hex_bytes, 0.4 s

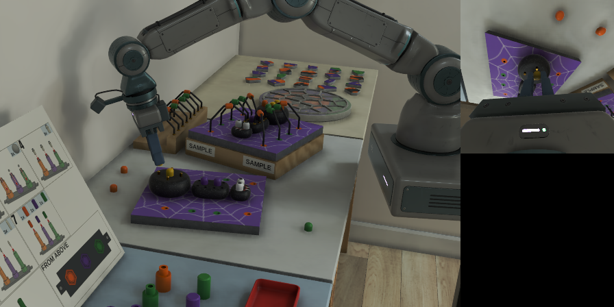R -127 523 1299, 25 97 7, -29 1 96, 15. Base. Camera 1419, 2 36 93, 100 -5 0

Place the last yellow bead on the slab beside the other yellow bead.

813802836800800800FFF800800800
